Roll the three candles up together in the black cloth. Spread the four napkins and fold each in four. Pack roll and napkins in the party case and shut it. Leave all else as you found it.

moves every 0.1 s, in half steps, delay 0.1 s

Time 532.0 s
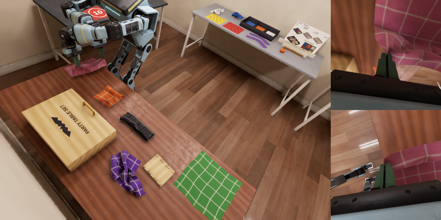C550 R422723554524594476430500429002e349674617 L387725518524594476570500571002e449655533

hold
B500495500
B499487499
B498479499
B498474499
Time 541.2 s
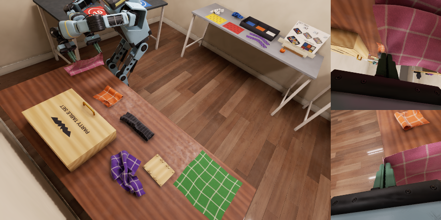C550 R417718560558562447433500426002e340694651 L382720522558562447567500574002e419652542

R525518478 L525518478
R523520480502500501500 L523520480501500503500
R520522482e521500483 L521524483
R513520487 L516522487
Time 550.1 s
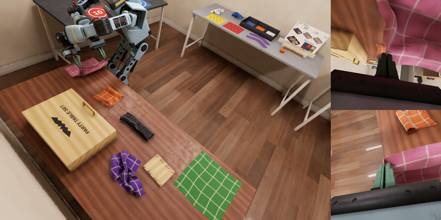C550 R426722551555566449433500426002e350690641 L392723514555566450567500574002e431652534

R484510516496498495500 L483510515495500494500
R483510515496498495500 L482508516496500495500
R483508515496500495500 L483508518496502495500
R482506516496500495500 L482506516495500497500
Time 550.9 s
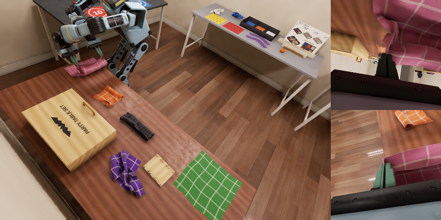C550 R418725558560559446433500426002e342696651 L384726520560559446567500574002e419656541

R482504516497500498500 L480504518497500498500
R482506516497500498500 L482506516497500498500
R482508516498500496500 L482508516497500498500
R483510515498500496500 L483510515498500496500
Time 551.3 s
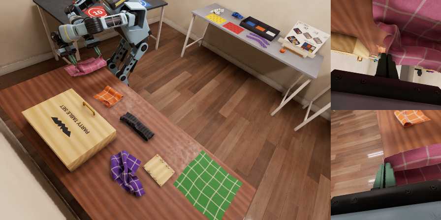C550 R414726562561556444433500426002e337699657 L380728525561556444567500574002e413659546

R483512515496500495500 L481510514498500496500
R484510513e485506522 L483512515497500498500
R485508512497500498500 L487508513497500498500
R490506508 L490506508
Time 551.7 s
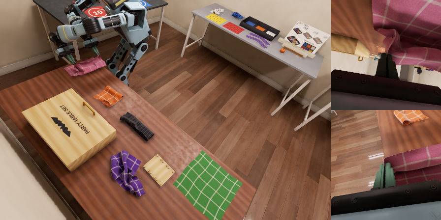C550 R410728565562554443433500426002e335701661 L376730528562554443567500574002e410662550

R495504504 L495502504498500499500
L499502502
hold
hold
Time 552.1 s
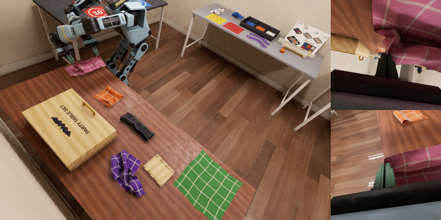C550 R409729565562553443433499426002e334702663 L375730528563553443567500574002e408663551

hold
R499502502 L497502501
R497504505499500497500 L496504502
R493508507 L492508504498500499500
R489512509 L490510508
R488514511 L486514510499500497500
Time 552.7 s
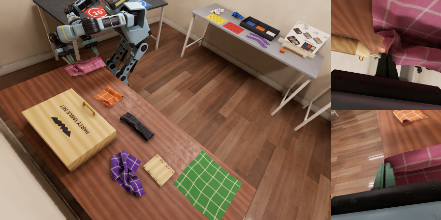C550 R408730566563552443433500426002e334703665 L374732529563552443567500574002e406665553

R487516513499500497500 L484516513
R485518514 L482518512498500499500
R484518516499500497500 L483516510
R488514514 L486516510498500499500
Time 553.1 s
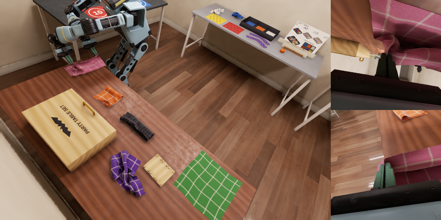C550 R405734569564551442433500426002e332705669 L371735531564551442567500574002e403670558

R489512509498500499500 L487512508
R493510507 L491510506498500499500
R495506504 L495506504
R499502502
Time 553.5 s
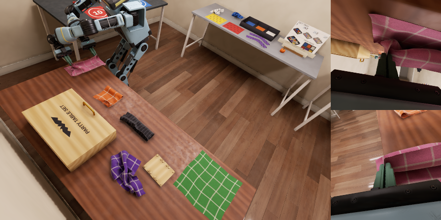C550 R403736571564550442433500426002e332707672 L368737533564550442567500574002e401673562

hold
hold
hold
R497502501498500499500 L497502501
R496504502 L496504502498500499500
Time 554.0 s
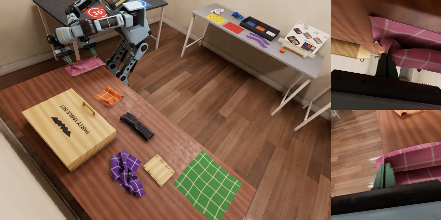C550 R403736571564550442433500426002e332707672 L368738533564550442567500574002e401673562

R494508505499500497500 L494508505
R492510509498500496500 L493510507498500496500
R489512509 L490512508498500496500
R488514511497500498500 L488514511497502498500
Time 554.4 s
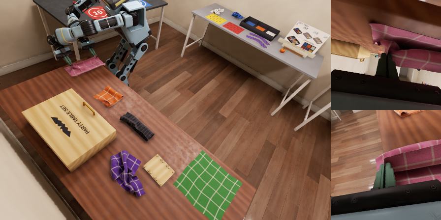C550 R401738573565548441433501426002e332708674 L367739534565548441567500574002e399675565

R488514511495500497500 L485516512497502498500
R488516511496500495500 L486516510498500496500
R489514509 L489514509497500498500
R490512508498498499500 L490510508497500498500
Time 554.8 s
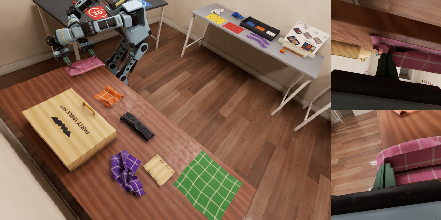C550 R398741575566545440433500426002e332711679 L364743537566545440567500574002e396682573

R494508505498498499500 L493508507
R497504505 L497506505498502499500
R499502502
hold
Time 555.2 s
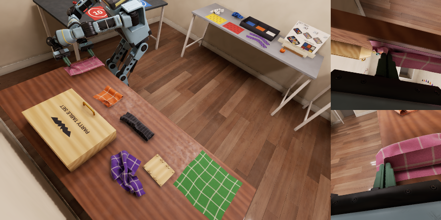C550 R397743576567544440433500426002e332713681 L363744538566544439568500573002e395686579

L500500500500498500500
hold
hold
hold
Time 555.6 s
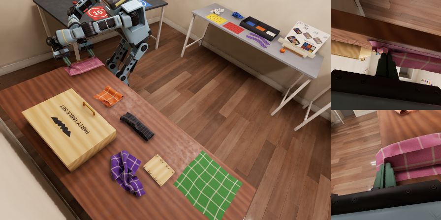C550 R397743576567544440433500426002e332713681 L363744538566544439567500574002e395686579

hold
R500500500498500499500
R500500500498500496500
R500500500495500494500
R503498499491500489500
R503498499487502487500 L501500498498500499500
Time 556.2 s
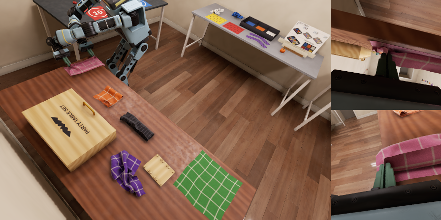C550 R397743576568540439433500425002e334716683 L363744538566544439567500574002e395686579

R501498498484502484500
R501498498484500482500 L500502500499500497500
R503498499482500480500 L498500499499500497500
R503498499482500480500 L500502500497500498500
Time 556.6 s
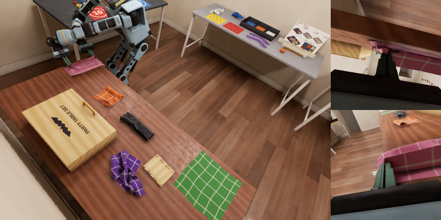C550 R397743576572526435433500426002e339723687 L363744538567543439567500574002e395688581

R503498499482500480500 L501502498497500498500
R503498499484500482500 L501502498497502498500e500522529
R503498499485500483500 L501500498497500498500e503518528
R503500499487500487500 L502500501e500514522
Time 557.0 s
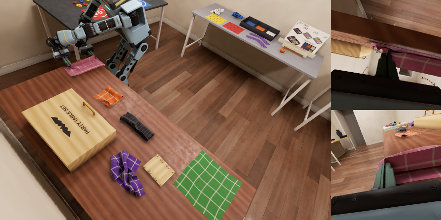C550 R397742576574504433433500426002e353733690 L363745538568540438567500574002e395692588

R501500498491500492500
R500498500496500495500 L500498500
hold
hold
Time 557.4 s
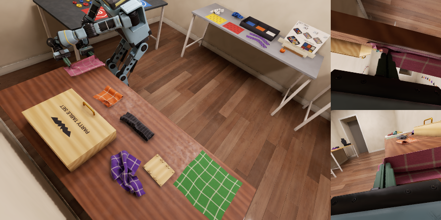C550 R398742576574496433432500426002e356735690 L363744538568539438567500574002e395693589

hold
hold
R500500500500500500538 L498500499500502500538
R499500502 L497502501
R498502503 L497504501500504500500e502490479
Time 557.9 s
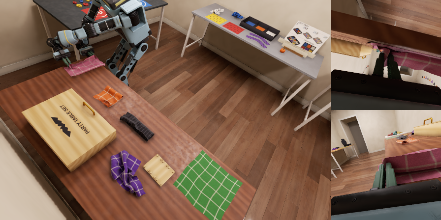C550 R398742576574496432432500426018e356735690 L363745538568539438568500574024e395693589

R496502502 L496502502502506501500e503476453
R496502502 L496500499502506501500e508474450
R497500505 L496502502503506502500e505482460
R497500505 L496502502503506502500e505486472
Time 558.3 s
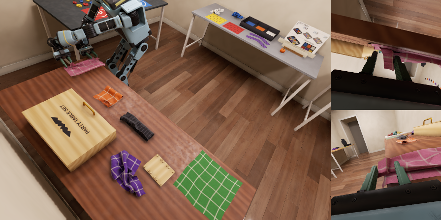C550 R397743577574496432432500426040e356735691 L362745538564541435571500570040e396689580

R498500503499498502500 L496498502502506501500
R498502503 L499502502502504501500
hold
L500500500500502500500
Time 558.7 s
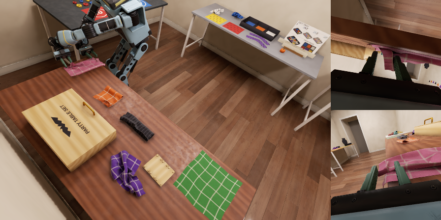C550 R396743577574496433433500426040e356735691 L361745538562542434573500568040e396687577

hold
hold
R498500503 L497500501
R496500507 L495500504502502501500
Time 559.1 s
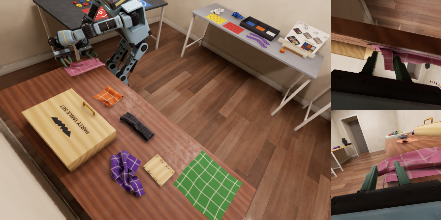C550 R396742578574496433433500426040e355735691 L361745538561542433574500568040e396687577

R492500509502500501500e486494510 L490500508503504502500
R489498512503500502500 L487498508503506502500
R485498514503500502500 L485498512504506505500
R485498519505500503500 L483498515505508506500
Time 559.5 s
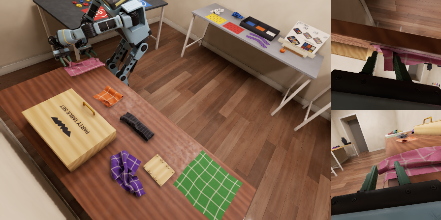C550 R394742580574498433433500426040e353734693 L359745540558544432576500565040e396686577

R482496519504500505500 L481496514507506504500
R482494519505500506500 L480496515507504504500
R483494518505500506500 L482496516507502507500
R483492518505500506500 L483494515507502507500
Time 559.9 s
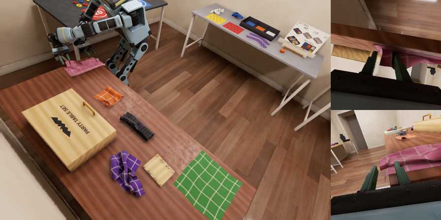C550 R390741584574504433433500426040e347731698 L354744544553551432579500562040e395684577

R485492514505500506500 L485494512507500504500
R487494513505500506500 L488496511507500504500
R492496509 L493498507
R497498505502500501500 L496498502502500501500
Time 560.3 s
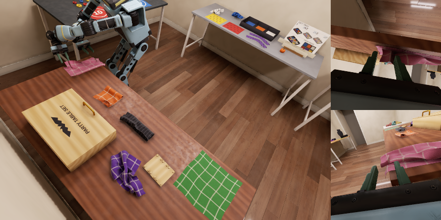C550 R387740587574510433433500426040e343729701 L352743546551555434579500562040e395682578

R498500503502500501500 L498500503502500501500
L499500502
hold
hold
hold
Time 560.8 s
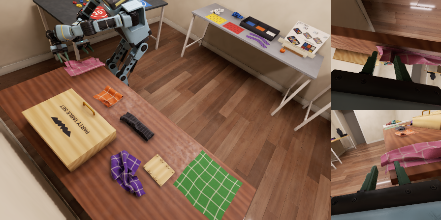C550 R387740587574511433433500426040e343728701 L352743546551556435579500562040e395682578

R500496500503500502500e487490498 L500498500502500501500
R497494501505500506500e477482499 L499494502503500502500
R496488502508500510500e466472496 L499490502507498504500
R496484502513500513500 L498488503508496506500
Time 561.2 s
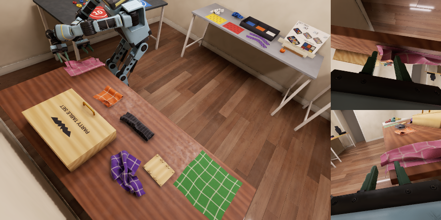C550 R387738587573516434433500426040e338725701 L351742546550559437578500562040e395680575

R495480504516500518500 L498482503510496510500
R495478504520500521500 L497480508512496511500
R492476504521500522500 L497478505512496511500
R494476505520500523500 L496480507512496511500
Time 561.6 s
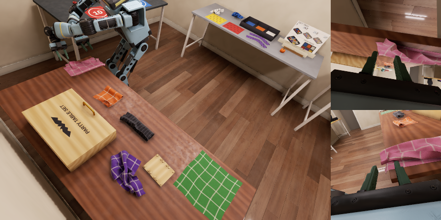C550 R386734588570533437433500426040e329716699 L351738547548566442577500564040e396677571

R492476504520500523500 L496480507514496512500
R492478504521500522500e466434468 L498480506514498512500
R494480501523502520500 L498480506514500512500
R496482499523502520500 L497482505514500515500
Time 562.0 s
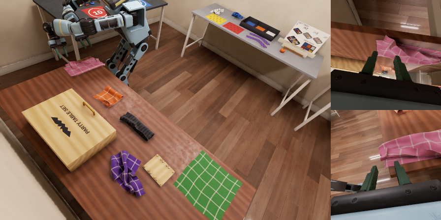C550 R385729589562554443432500426040e320701693 L350734549543575450575500566040e399672564

R495486497523504520500 L498484503513502516500e522476464
R493490496523506523500 L499486502513502516500
R495490497523506523500 L499486502513504516500
R496490495523506520500 L499490504515504517500
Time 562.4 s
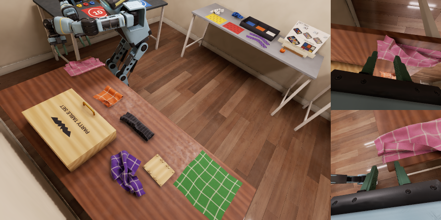C550 R384727588550572452430501429040e318690684 L350731549533585458576503565040e404667556

R496490495523506520500 L499488504515504517500
R496490495523506520500 L499486502513504516500
R496490495523506520500 L499486502513504516500
R496490495523506520500 L498486503515504517500
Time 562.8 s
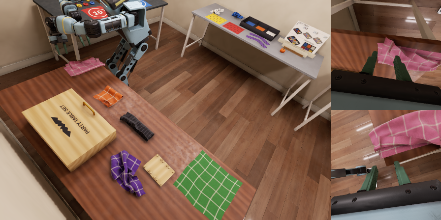C550 R383724587534587465426502433040e320679670 L349728550518593467578507562040e413665547

R495488497523506520500e519450447 L498486503515504517500
R495488497524506521500 L499486502513504516500
R495486497523506520500 L501486503513504516500
R495488497521504519500 L499486504513504516500
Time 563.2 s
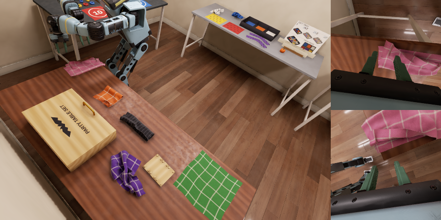C550 R382722587518596480422502437040e325669659 L349724551505597476579511561040e420665541

R495490497519504518500 L499488504512504515500
R498490496516504516500 L498488503511504512500
R498492499512504511500 L499492502506502509500e514494490
R498494499507502507500 L499496502504500505500
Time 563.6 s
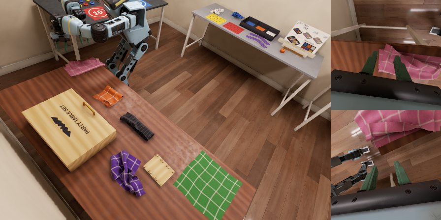C550 R382720586507599491421500439040e330664652 L349722551496599484579514560040e425665537

hold
R500500500502500501500 L500500500502500501500
hold
hold
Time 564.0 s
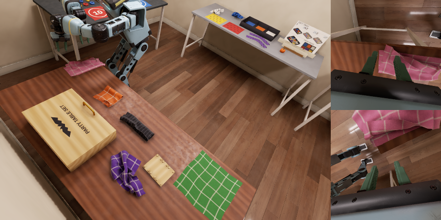C550 R381719586505600493420500439040e331663651 L349722551494599485579514560040e426664537

B499502501
B495507507
B490514514
B484521521
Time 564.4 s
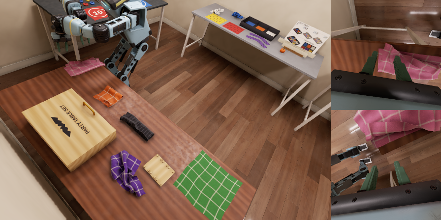C550 R386719584506600493422500438040e335663648 L354722549495599484578514562040e432664536

B480526527
R503500499 B477530531
B476532533
B476532533
